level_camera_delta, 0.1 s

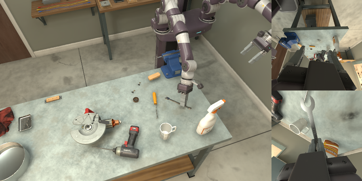R 246 962 659, -9 84 -53, 60 48 65, 10. L 621 798 863, -56 81 -16, 12 -11 -99, 80. Base. Camera 2007, -3 78 62, 100 3 0

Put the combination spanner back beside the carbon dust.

R540541527522514488490 L500500500 B500500500
